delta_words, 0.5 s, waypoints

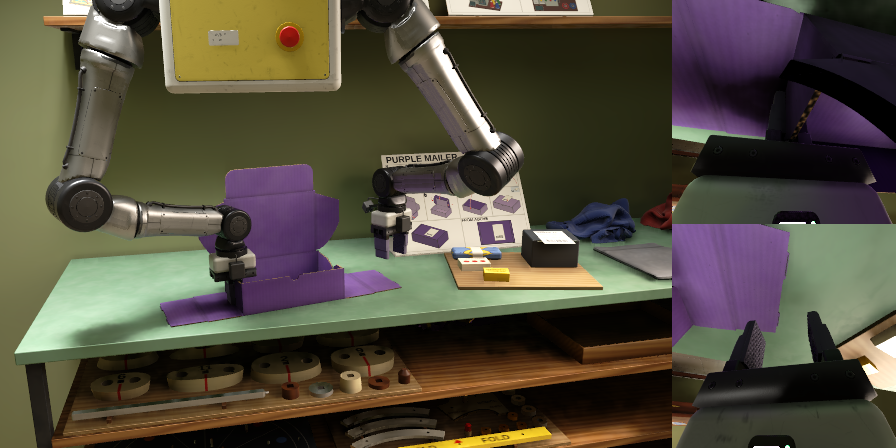R 131 458 1522, 0 100 -1, 73 1 68, 54. L -238 516 1366, 0 100 0, 92 0 40, 3. Base. Camera 534, 0 25 97, 100 1 0

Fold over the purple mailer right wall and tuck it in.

R right 32 down 18 away 21 cw 19 L left 1 down 8 away 1 tipaway 0 close 3 B500500500
